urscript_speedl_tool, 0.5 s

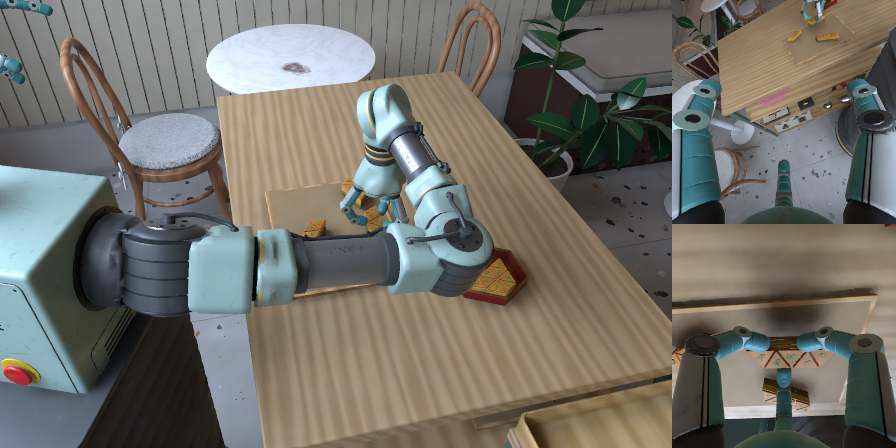R 78 692 795, 0 100 0, -36 0 -93, 36, tips 0 -26 132, 22 11 132, -23 13 133. L -551 414 939, 81 58 11, 22 -12 -97, 142, tips 0 82 147, 71 -41 147, -71 -41 147. Base. Camera 738, 0 66 75, 100 0 0

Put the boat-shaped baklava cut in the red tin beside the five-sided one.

speedl(in_tool([0.244, -0.021, -0.021, 0.00, -0.01, 1.27]), a=5) # right
rq_move(218) # right
set_thumb([0.000, 0.000, 0.000]) # right
set_index([0.000, 0.000, 0.000]) # right
set_middle([0.000, 0.000, 0.000]) # right
speedl(in_tool([0.000, 0.000, 0.000, 0.00, 0.00, 0.00]), a=5) # left
rq_move(0) # left
set_thumb([0.000, 0.000, 0.000]) # left
set_index([0.000, 0.000, 0.000]) # left
set_middle([0.000, 0.000, 0.000]) # left
set_base([0.000, 0.000, 0.000])
